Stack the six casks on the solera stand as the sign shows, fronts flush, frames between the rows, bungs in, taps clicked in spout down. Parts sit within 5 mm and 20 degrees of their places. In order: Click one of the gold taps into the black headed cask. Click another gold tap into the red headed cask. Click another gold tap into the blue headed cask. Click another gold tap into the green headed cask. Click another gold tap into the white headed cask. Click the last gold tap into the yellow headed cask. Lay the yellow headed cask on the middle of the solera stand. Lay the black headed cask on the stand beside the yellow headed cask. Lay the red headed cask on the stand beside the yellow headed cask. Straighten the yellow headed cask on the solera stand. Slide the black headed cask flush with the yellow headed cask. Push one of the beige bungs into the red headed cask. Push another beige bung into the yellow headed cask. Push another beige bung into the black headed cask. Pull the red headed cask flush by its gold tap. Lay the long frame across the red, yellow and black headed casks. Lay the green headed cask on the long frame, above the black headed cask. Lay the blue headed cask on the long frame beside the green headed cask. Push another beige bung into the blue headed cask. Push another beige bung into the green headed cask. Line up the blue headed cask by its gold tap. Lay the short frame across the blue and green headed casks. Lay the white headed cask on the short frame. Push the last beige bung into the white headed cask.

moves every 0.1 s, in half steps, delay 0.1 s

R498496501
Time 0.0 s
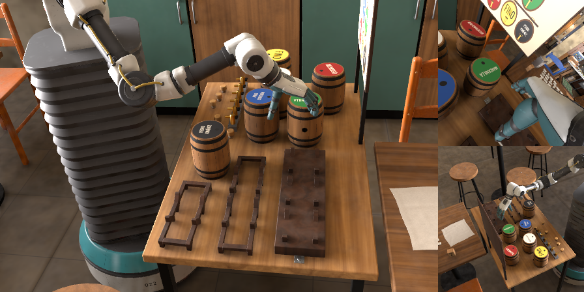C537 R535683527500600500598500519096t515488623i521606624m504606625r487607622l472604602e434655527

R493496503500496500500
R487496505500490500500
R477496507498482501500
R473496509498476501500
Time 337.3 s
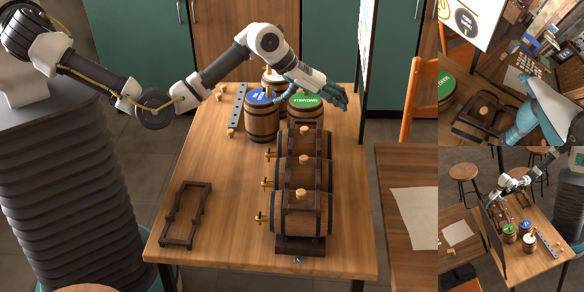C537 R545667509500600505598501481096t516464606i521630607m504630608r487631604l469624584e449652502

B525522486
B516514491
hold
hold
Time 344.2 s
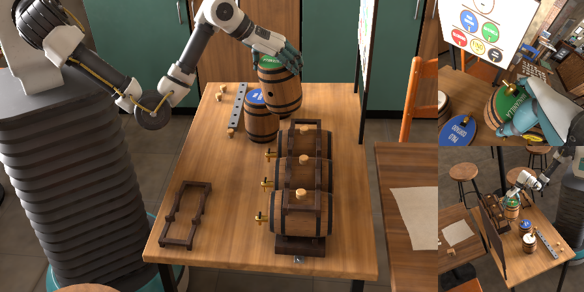C537 R523654537514597520596492474096t515494624i522609622m505612623r487606622l472604602e440666514

R407556450499526509500t498552494
R416566450498526510500
R425576449498526510500
R433580448498526510500
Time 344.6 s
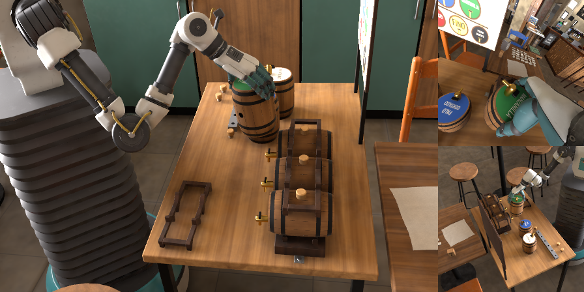C537 R506664527512598517590496457096t515494624i522609622m505612623r487606622l472604602e426672499

R444576454499522507500
R460570467498516505500
R475562482499510503500
R489556494
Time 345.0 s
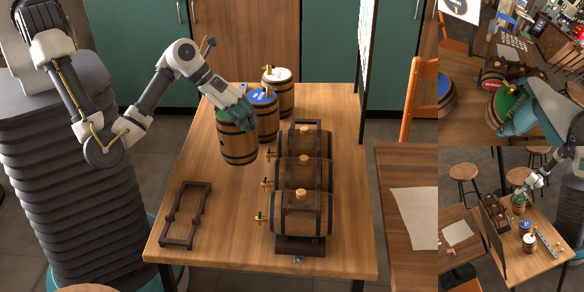C537 R494682517510598514582500443096t514494624i522609622m505612623r487606622l472604602e409674485

R496542502
R499520503t499551495m499472502r503487503
hold
hold
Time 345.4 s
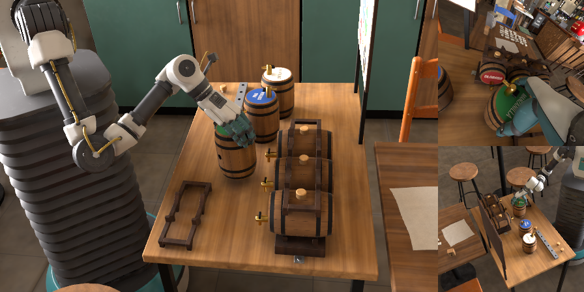C537 R494689517509599514582501442096t514494624i522609622m505612623r487606622l472604602e405675486

hold
hold
hold
R500494504
R502494504
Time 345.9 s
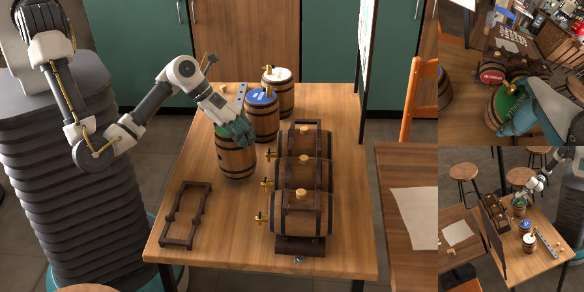C537 R494689517509599514582501442096t515494624i522609622m504612623r487606622l472604602e405675487

hold
R499492503t500550495i498466504
hold
hold
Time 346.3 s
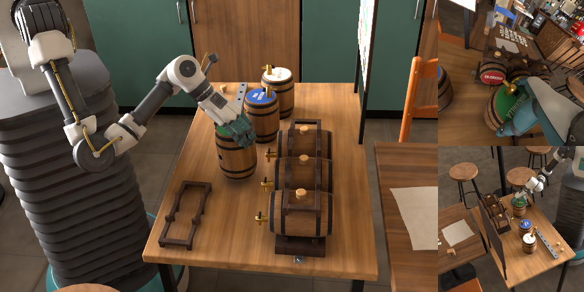C537 R494689517509599514582501442096t515494624i521609622m504612623r487606622l472604602e406675487

R496504502502492504500
R494514500503486507500
R493520499502488506500
R496518502
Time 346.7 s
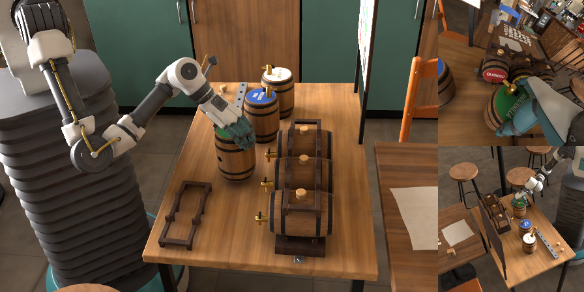C537 R493692517505599516585504447096t516494624i521609622m504611623r487606622l472604602e405673482

R499514503
R499510503
R499502503
hold
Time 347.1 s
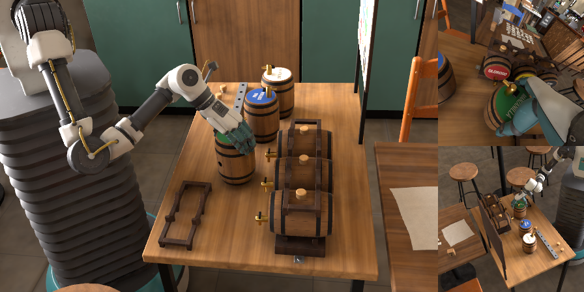C537 R493696517505599516585504448096t516494624i521609622m504611623r487606622l472604602e403674483

hold
hold
R499496503t499526502i499483504m500486502r502493502
Rt501500500i500500501m500500501r500500501
Rt500498500i500502499m500502499r500502499l500502499
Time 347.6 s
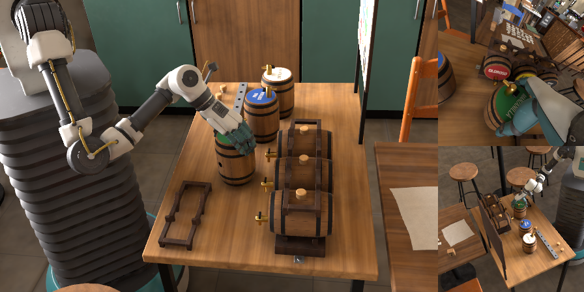C537 R493696517505599516585504448096t516493624i521609622m504612623r487606622l472604602e403674483

Rt500497499i500504497m500504497r500504497l500504497
Rt499491497i500509492m500509492r500510493l500508494
Rt499486494i500511491m500509492r501510493
Ri500508495m500504497r501507496l500507495
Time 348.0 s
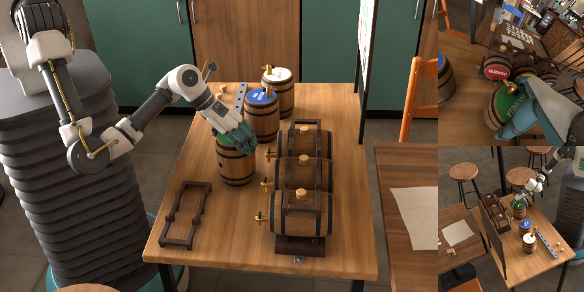C537 R493696517505599516585504448096t515484621i521619615m504620617r487615617l472609599e403674483

Rt500494497i500500502m500496503r500502499l500504497
Ri500494506r500499501l500503497
Ri500493505
hold
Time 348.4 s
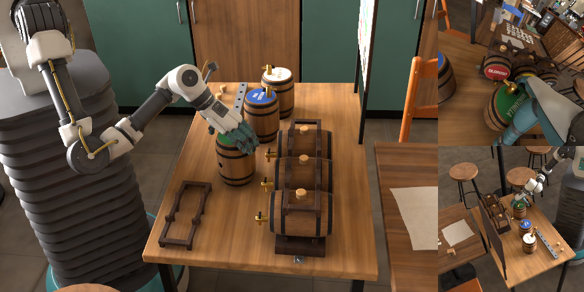C537 R493696517505599516585504448096t515478618i521618617m504617619r487617616l472612596e403674483

hold
R499472503
R499444503l500500501
R499420503
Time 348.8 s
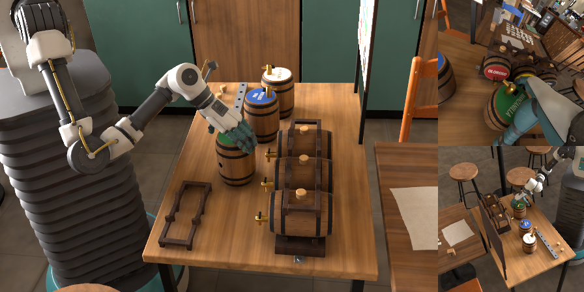C537 R493693517505599516585504448096t515478618i521615619m504616620r488616616l472613595e404674483

R499418503
R498418501498498501500
R499424498494494502500
R499450492486488504500
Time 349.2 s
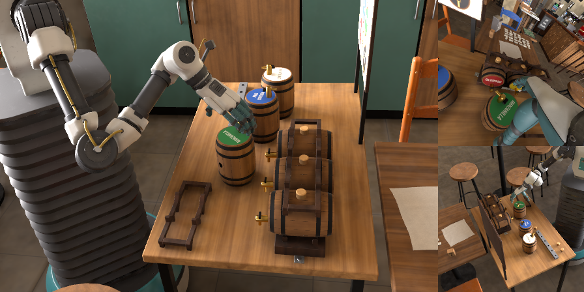C537 R493676516505599515586504449096t515478618i521615619m504616620r488616616l472613596e414664474

R498478486477484503500
R495502483469478504500
R494512481466476506500
R493514479464476508500
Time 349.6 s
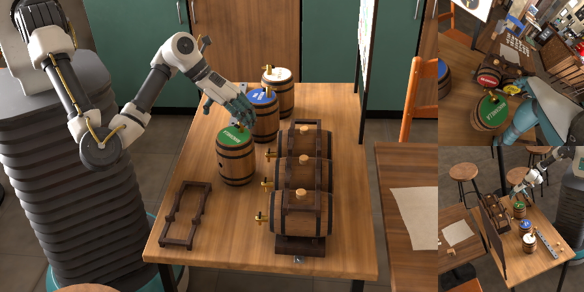C537 R492675513502600501591498459096t515478618i521615619m504616620r488616616l472613596e415664475

R493512477464476508500
R490506476464476508500
R490498476464474508500
R490492476466476508500
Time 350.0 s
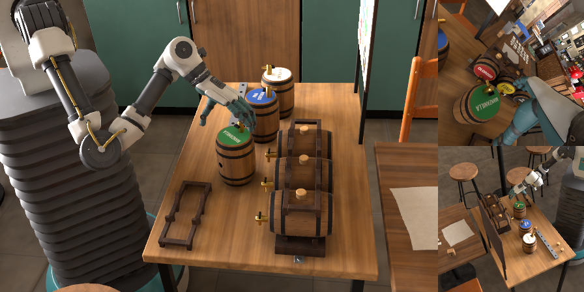C537 R491677506498597474597496477096t515478618i521615619m504616620r488616616l472613596e412669480

R490488476466476506500
R490490476466476506500
R488492477464474506500
R488494477464474508500
